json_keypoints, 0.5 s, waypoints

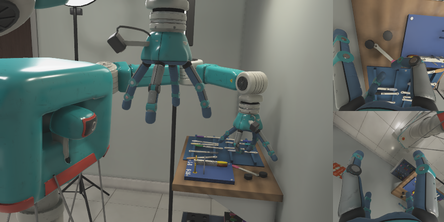R 405 -141 257, 0 0 -100, 0 100 0, 126, tips 0 -73 123, 72 0 123, 0 72 123, -72 0 123. L 544 259 55, 0 0 -100, -54 -84 0, 20, tips 0 17 111, 96 0 109, 0 -17 111, -96 0 108. Base. Camera 546 -604 355, -28 94 -21, 96 29 3
{"right": {"points": [405.1, -141.1, 377.2, 404.7, -214.1, 257.1, 404.7, -68.0, 257.2], "thumb": [0.0, -72.6, 123.2], "index": [72.4, 0.0, 123.3], "middle": [0.0, 72.4, 123.3], "ring": [-72.4, 0.0, 123.3]}, "left": {"points": [543.6, 259.1, 174.9, 533.3, 242.4, 54.9, 554.9, 275.9, 55.0], "thumb": [0.0, 16.6, 111.3], "index": [95.7, 0.0, 108.9], "middle": [0.0, -16.7, 111.2], "ring": [-96.2, 0.0, 108.1]}, "base": [0.0, 0.0, 0.000]}

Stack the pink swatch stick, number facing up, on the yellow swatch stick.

{"right": {"points": [405.1, -141.0, 377.2, 404.6, -214.0, 257.2, 404.7, -67.9, 257.2]}, "left": {"points": [544.9, 259.8, 142.5, 534.4, 242.9, 22.5, 556.2, 276.8, 22.6], "thumb": [0.0, 16.9, 111.6], "index": [97.0, 0.0, 107.6], "middle": [0.0, -17.2, 111.4], "ring": [-95.4, 0.0, 108.5]}}
